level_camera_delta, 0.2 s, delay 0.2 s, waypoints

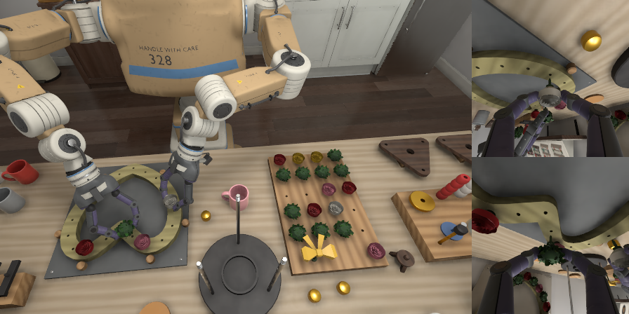R -280 574 229, 37 83 -43, 76 0 65, 30, tips 0 -23 145, 0 23 146. L -177 574 304, -39 83 -40, 71 0 -70, 30, tips 0 23 145, 0 -24 146. Base. Camera 655, -1 79 62, 100 1 0

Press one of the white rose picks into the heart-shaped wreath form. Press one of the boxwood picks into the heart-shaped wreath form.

R500504500501500500485t500529486i500455474 L500504499501501500485t500471486i500544476 B500499500
